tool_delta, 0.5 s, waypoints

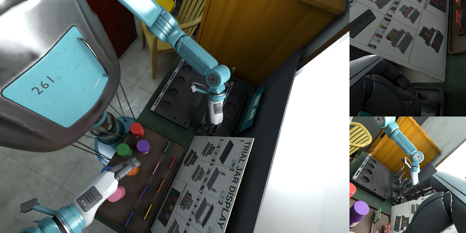R -120 490 -1, 24 94 24, 66 -34 67, 96, tips 15 -12 123, 21 106 124, 4 106 125. L 198 647 223, 0 100 0, -26 0 97, 10, tips 15 -35 124, 21 -60 125, 4 -60 125. Base. Camera 1578, 7 93 36, 100 -7 0

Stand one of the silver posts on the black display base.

R500500500500500500500 L513507469500500500490t501490497i499505498m500503499 B500500500
